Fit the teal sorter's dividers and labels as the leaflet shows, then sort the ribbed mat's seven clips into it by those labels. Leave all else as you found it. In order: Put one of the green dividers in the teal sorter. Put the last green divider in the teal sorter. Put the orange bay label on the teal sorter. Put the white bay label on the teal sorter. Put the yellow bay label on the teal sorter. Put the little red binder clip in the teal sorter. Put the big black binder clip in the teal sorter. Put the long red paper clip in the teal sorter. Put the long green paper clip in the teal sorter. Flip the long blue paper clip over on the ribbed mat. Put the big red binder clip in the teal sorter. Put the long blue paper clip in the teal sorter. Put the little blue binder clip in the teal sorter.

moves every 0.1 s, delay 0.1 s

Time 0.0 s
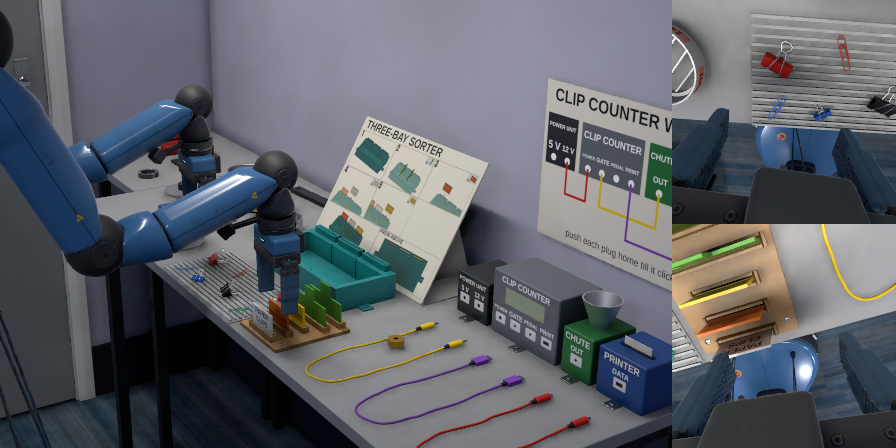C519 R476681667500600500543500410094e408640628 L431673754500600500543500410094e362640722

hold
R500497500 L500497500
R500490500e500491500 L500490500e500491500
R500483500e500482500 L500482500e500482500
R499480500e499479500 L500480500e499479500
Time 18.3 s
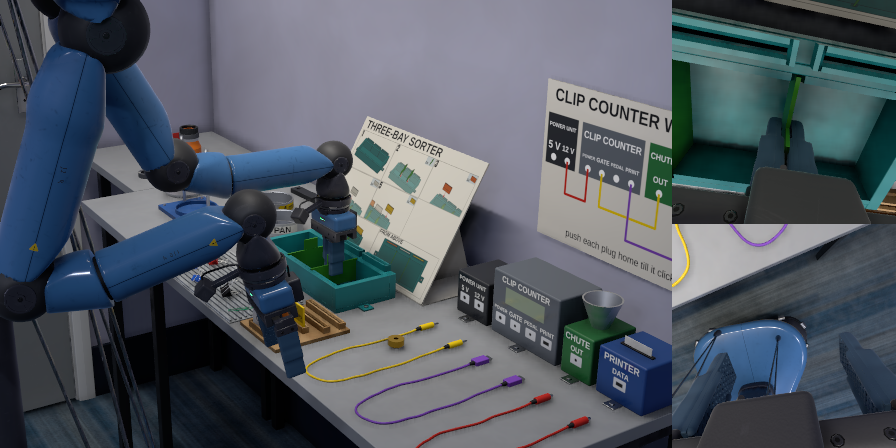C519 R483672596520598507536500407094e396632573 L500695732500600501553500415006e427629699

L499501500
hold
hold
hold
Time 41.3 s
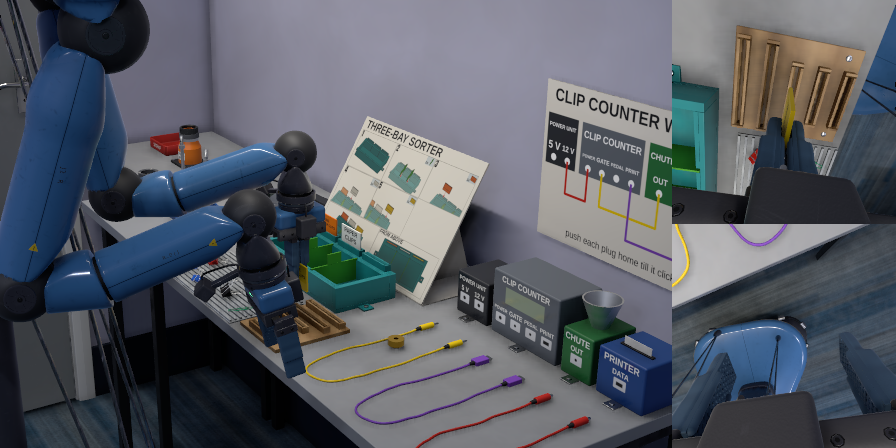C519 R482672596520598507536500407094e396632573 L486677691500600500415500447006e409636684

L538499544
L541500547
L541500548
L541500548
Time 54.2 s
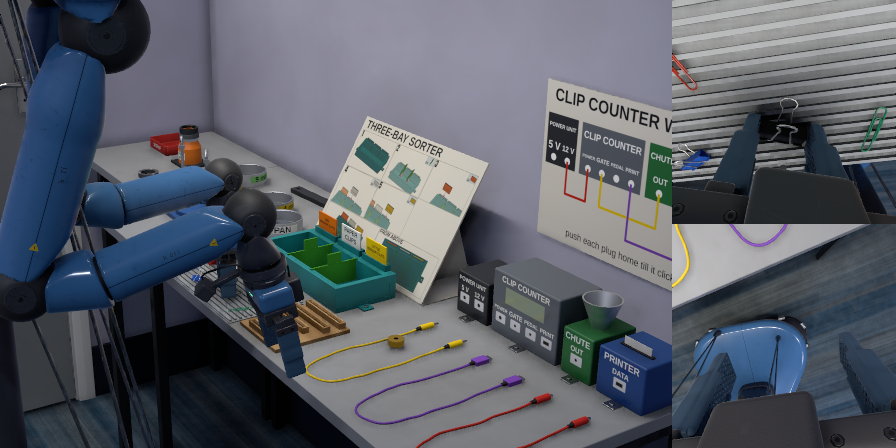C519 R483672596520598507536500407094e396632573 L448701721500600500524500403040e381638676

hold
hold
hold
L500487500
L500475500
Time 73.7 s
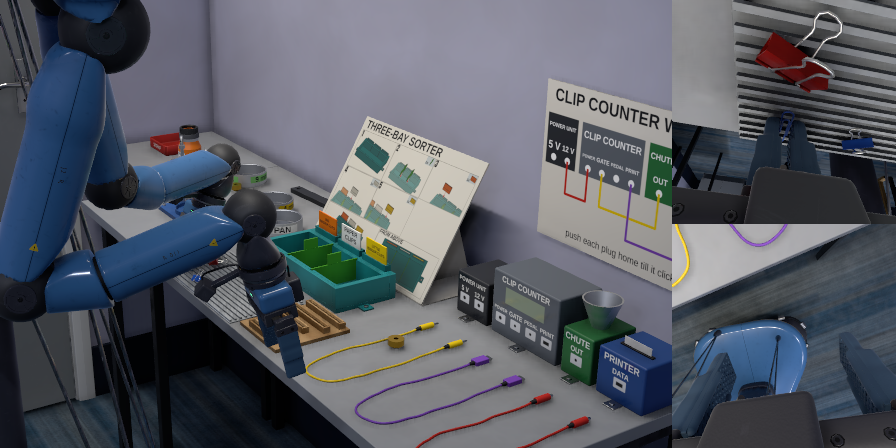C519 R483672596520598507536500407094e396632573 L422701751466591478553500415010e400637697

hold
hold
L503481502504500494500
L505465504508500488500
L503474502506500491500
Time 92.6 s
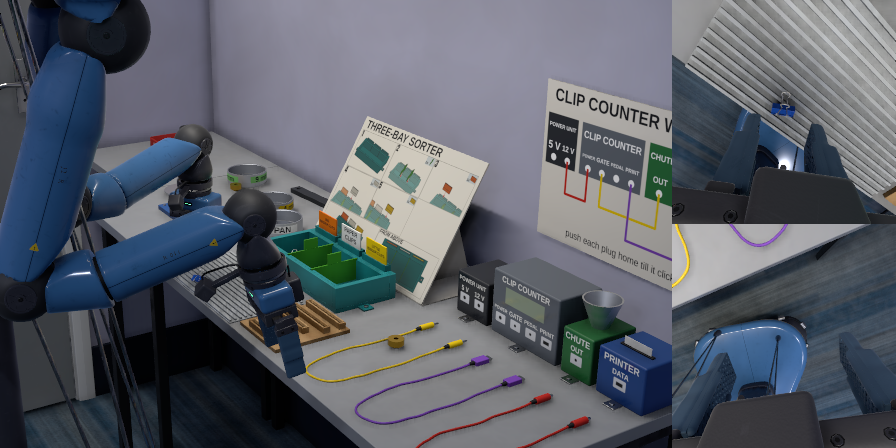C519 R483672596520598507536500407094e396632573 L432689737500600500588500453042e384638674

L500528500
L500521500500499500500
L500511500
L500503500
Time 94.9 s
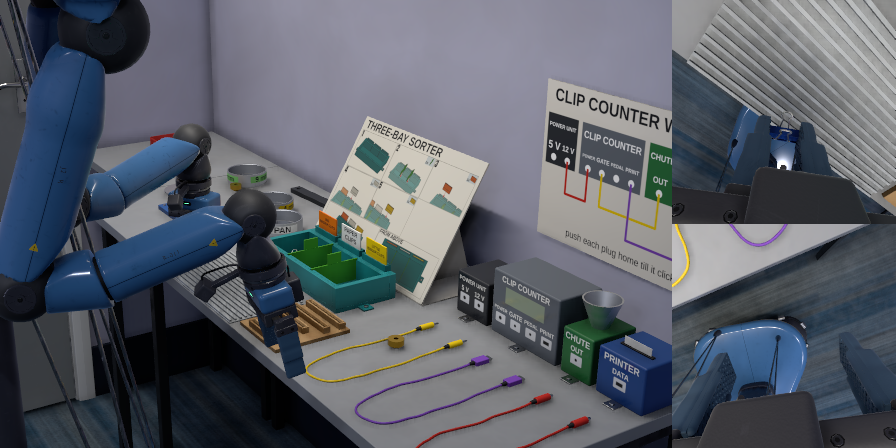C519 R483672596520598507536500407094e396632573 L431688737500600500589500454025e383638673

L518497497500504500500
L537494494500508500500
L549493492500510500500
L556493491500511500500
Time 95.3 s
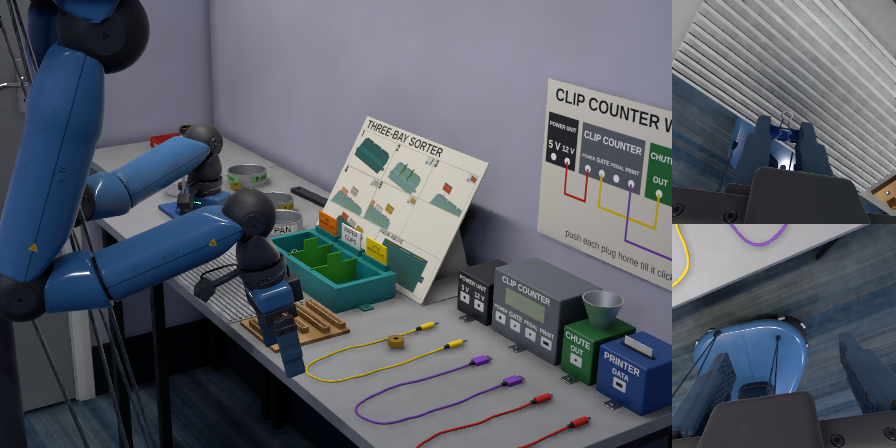C519 R482672596520598507536500407094e396632573 L442687735499600500585501447025e388638680

L559492491499511499500
L559492491499511499500
L558492490500512500500
L558492490500512499500
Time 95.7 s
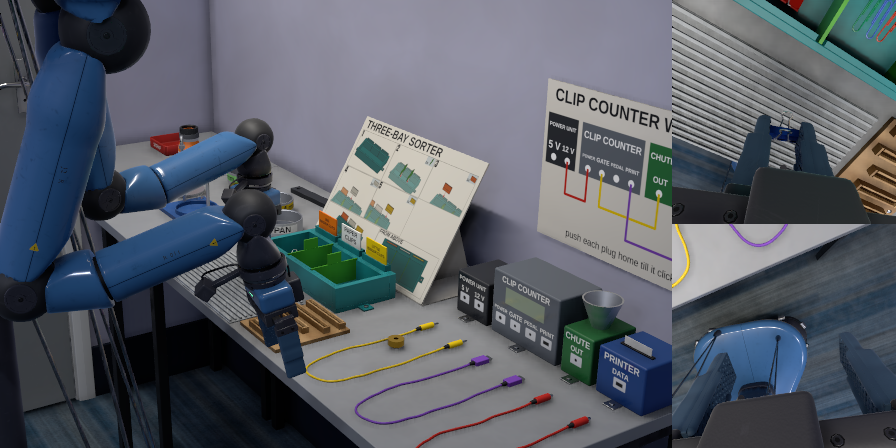C519 R483672597520598507536500407094e396632573 L468684731499600500575501434025e404637690

L559493490500512499500
L559494490500512499500
L558496491499511500500
L554498492499510500500
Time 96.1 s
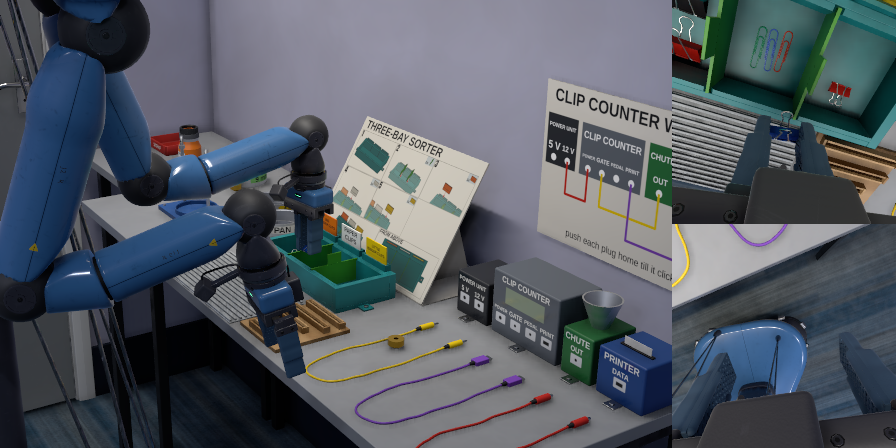C519 R483672596520598507536500407094e396632573 L494681726499600500561501421025e424631696

L541505493500508499500
L525514496500505499500
L511529499500502499500
L502541500
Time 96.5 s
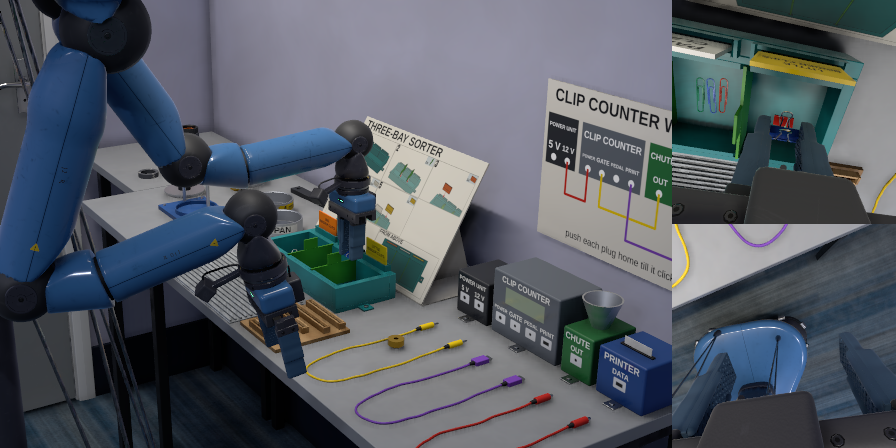C519 R483672596519598507536500407094e396632573 L510685724499600500553500415025e435625698

L499538500
L499527500500500499510
L499514500500500499509
L499504500
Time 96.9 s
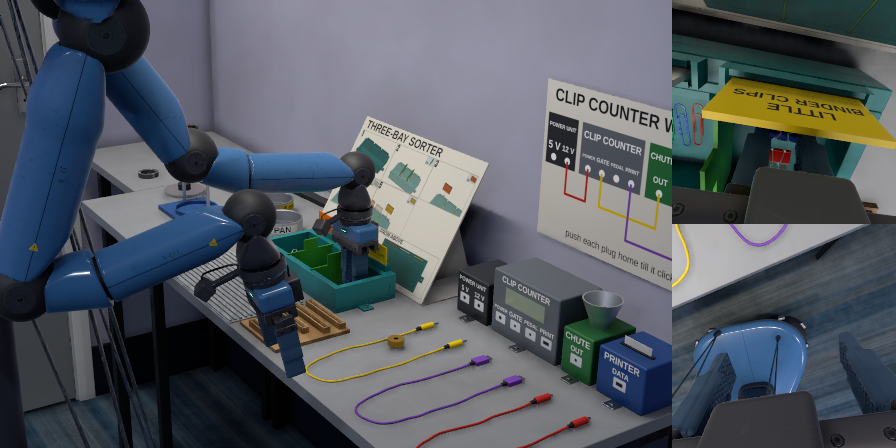C519 R483672597520598507536500407094e396632573 L510700724500600500553500415025e436624698

hold
hold
hold
hold
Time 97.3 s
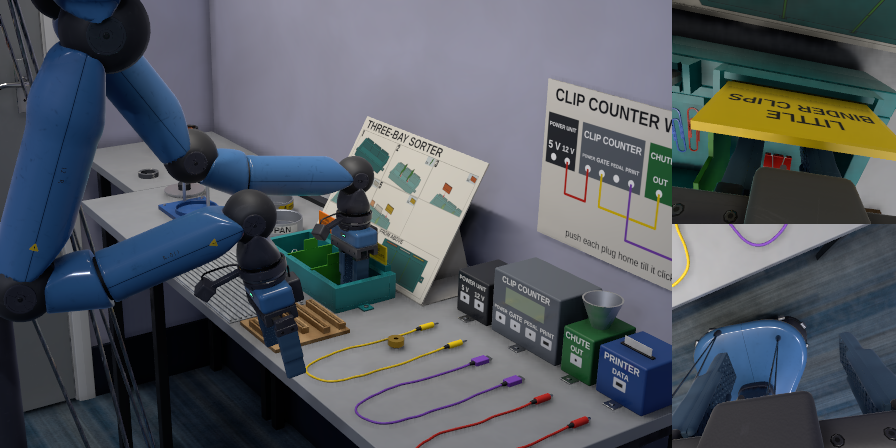C519 R483672596520598507536500407094e396632573 L510700724500600500553500415034e436624698

hold
L500500500
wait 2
L500487500
L500474500
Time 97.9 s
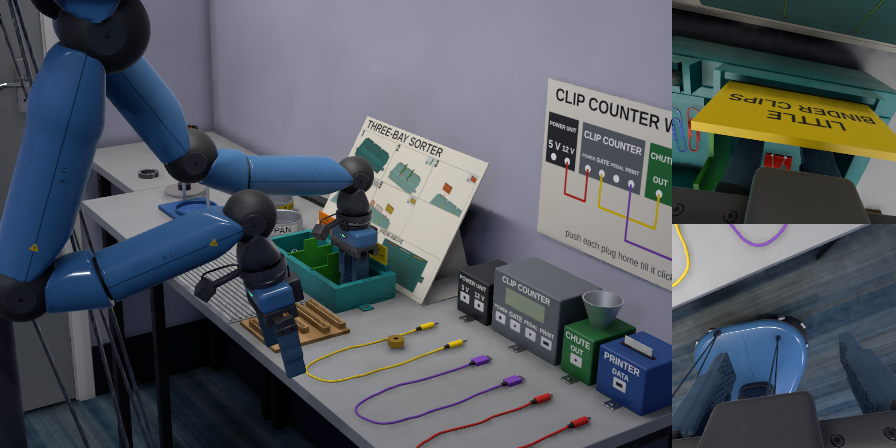C519 R483672596520598507536500407094e396632573 L510698724500600500553500415034e435625698

L500465500
L498460501
L488460505501500500500
L476464510501500499540
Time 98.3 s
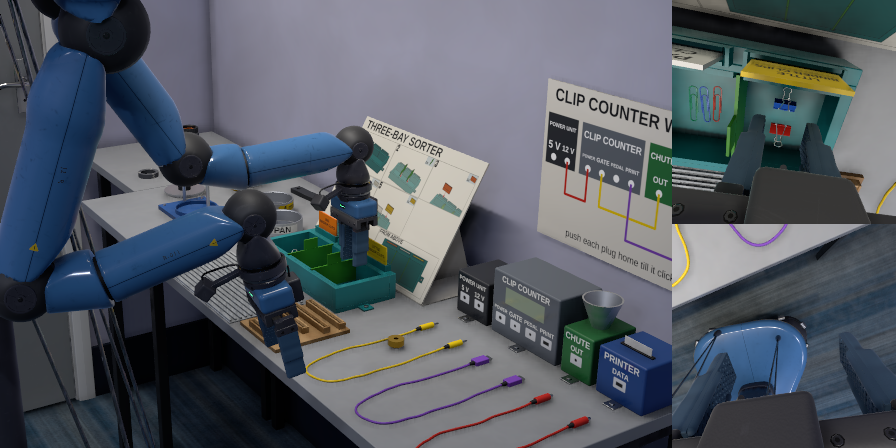C519 R483672596519598507536500407094e396632573 L508681725501600501553500415034e432627697

L462467517501500498540
L452468521502500498540
L453472520502500498540
L462477516501500498540
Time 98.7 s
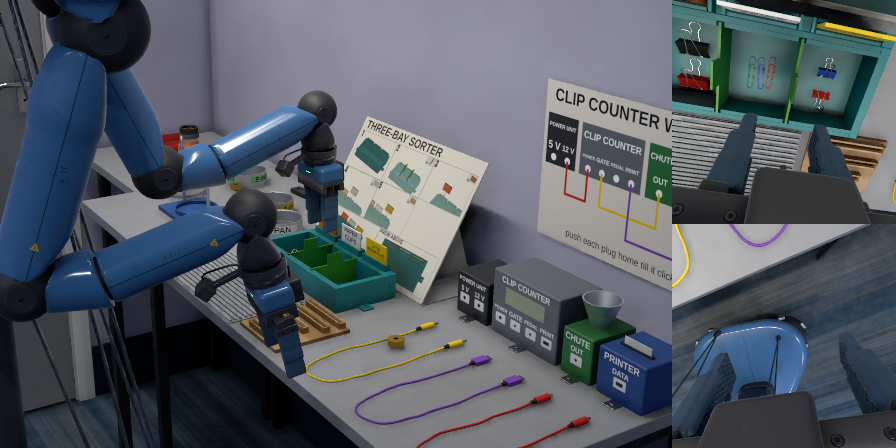C519 R483672597520598507536500407094e396632573 L490667733505600503553500415062e418633696

L478487509501500499532
L493497503
hold
L500501500500500501500
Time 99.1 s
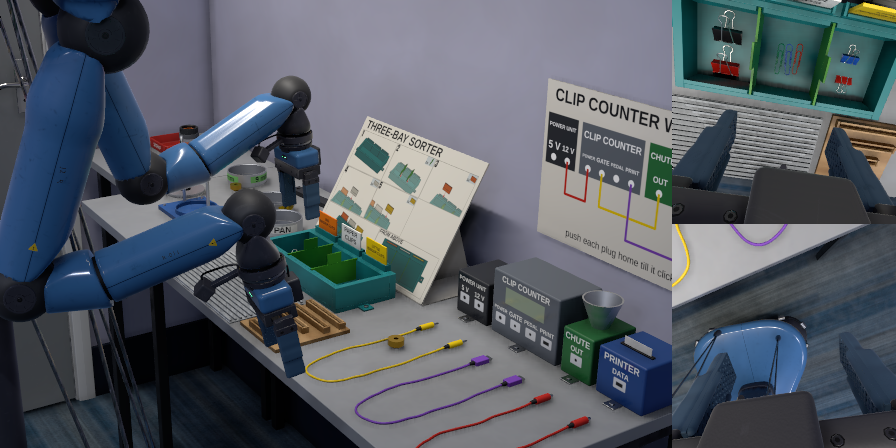C519 R483672596520598507536500407094e396632573 L484664735507600504553500415094e415634696

L500500500
hold
hold
hold
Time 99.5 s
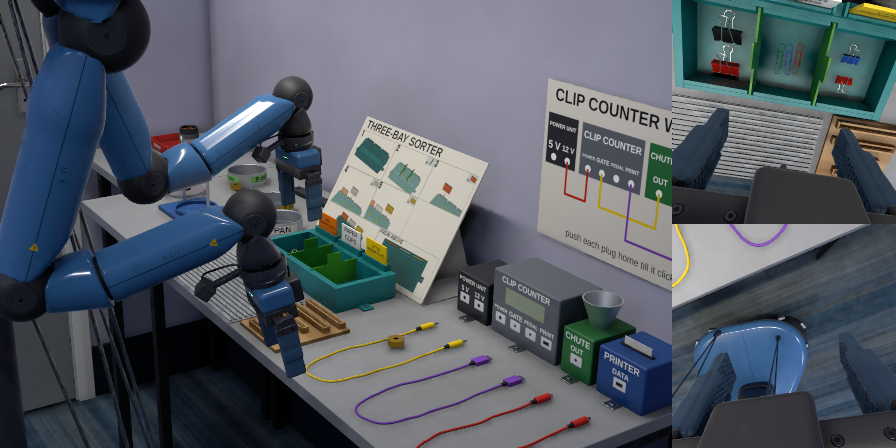C519 R483672596520598507536500407094e396632573 L484664735506600504553500415094e415634696

hold
hold
hold
hold
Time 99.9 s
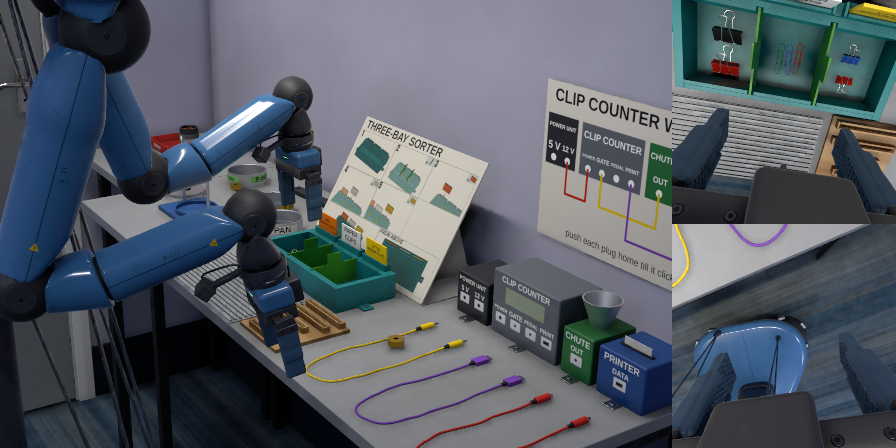C519 R483672596519598507536500407094e396632573 L484664735506600504553500415094e415634696

hold
hold
hold
hold
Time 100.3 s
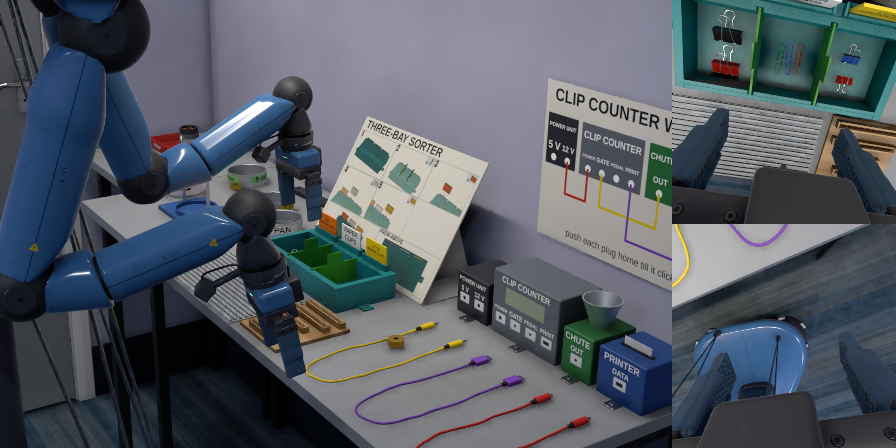C519 R483672596520598507536500407094e396632573 L484664735506600504553500415094e415634696

done
